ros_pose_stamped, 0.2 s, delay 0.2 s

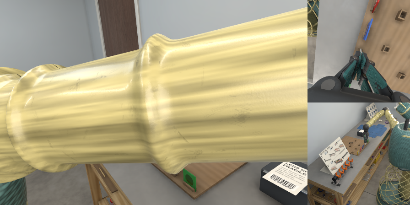R 469 -372 936, 0 0 -100, 90 -43 0, 2. Base. Camera -7 -617 1284, 81 50 -30, 50 -86 -8
pose: {position: {x: 0.4693, y: -0.3716, z: 0.9362}, orientation: {x: -0.844, y: -0.536, z: 0.000, w: 0.003}}
gripper: {position: 0.0023}
base: {forward: 0.0000, left: 0.0000, turn_left: 0.000}

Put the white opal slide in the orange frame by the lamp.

pose: {position: {x: 0.4798, y: -0.3492, z: 0.9992}, orientation: {x: -0.862, y: -0.507, z: 0.003, w: 0.003}}
gripper: {position: 0.0000}
